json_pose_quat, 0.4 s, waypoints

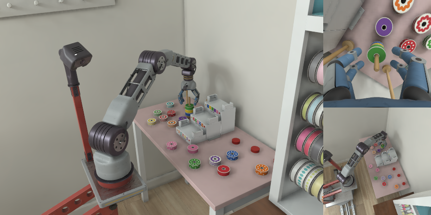R 917 370 112, 0 0 -100, -70 71 0, 69, tips 19 -43 147, 18 42 147, -18 41 147, -18 -42 146. Base. Camera 84 -997 856, 38 81 -44, 89 -45 -6
{"arm": {"position": [0.917, 0.370, 0.112], "rotation": [0.002, -0.378, 0.926, 0.001], "gripper": 0.069, "thumb": [0.019, -0.043, 0.147], "index": [0.018, 0.042, 0.147], "middle": [-0.018, 0.041, 0.147], "ring": [-0.018, -0.042, 0.146]}, "base": [0.000, 0.000, 0.000]}

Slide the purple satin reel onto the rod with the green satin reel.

{"arm": {"position": [0.863, 0.343, 0.079], "rotation": [0.000, -0.318, 0.948, -0.001], "gripper": 0.076, "thumb": [0.018, -0.045, 0.147], "index": [0.018, 0.046, 0.147], "middle": [-0.018, 0.045, 0.147], "ring": [-0.018, -0.045, 0.147]}}
